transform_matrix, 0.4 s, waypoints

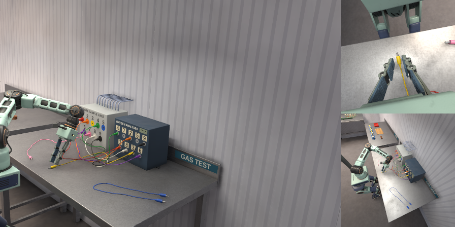R 328 -7 48, -50 -4 -86, -9 100 1, 26. Base. Camera -485 -1447 741, 75 62 -24, 65 -76 8
matrix: -0.861 -0.094 -0.500 0.328 -0.085 0.996 -0.042 -0.007 0.502 0.006 -0.865 0.048; gripper: 0.026
base: 0.000 0.000 0.000

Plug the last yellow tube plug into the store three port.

matrix: -0.860 -0.094 -0.501 0.329 -0.087 0.996 -0.038 -0.007 0.502 0.011 -0.865 0.025; gripper: 0.000
